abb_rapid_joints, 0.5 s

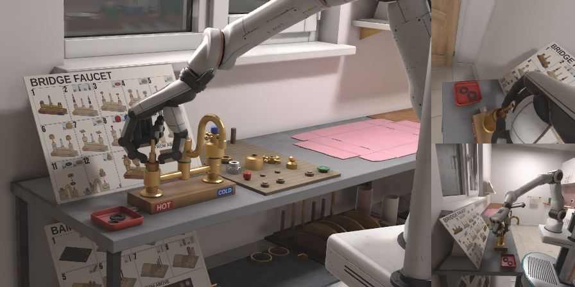R joints -34 19 102 31 39 -67, 514 435 99, -9 4 -100, 45 89 0, 11, tips 25 42 155, 25 86 157, 9 63 94, -15 59 84, -31 57 76. Torso joints 407. Base. Camera -927 921 559, 88 -39 -26, -39 -92 4
MoveAbsJ [-34.0,19.4,102.0,30.6,39.4,-67.2], vmax, fine, tool0;
g_MoveTo 11.2;
Set_thumb [24.8,41.8,155.2];
Set_index [25.4,85.8,157.1];
Set_middle [9.4,62.9,93.9];
Set_ring [-14.6,59.2,84.0];
Set_little [-31.0,57.5,76.0];
Set_torso [406.9];
Set_base [0.0,0.0,0.0];

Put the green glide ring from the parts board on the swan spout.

MoveAbsJ [-34.0,17.3,100.2,26.2,42.9,-64.0], vmax, fine, tool0;
g_MoveTo 26.5;
Set_thumb [23.2,33.5,154.9];
Set_index [23.6,99.8,156.8];
Set_middle [8.4,61.8,104.0];
Set_ring [-14.5,56.2,90.7];
Set_little [-31.3,57.8,82.2];
Set_base [-0.2,0.0,0.0];
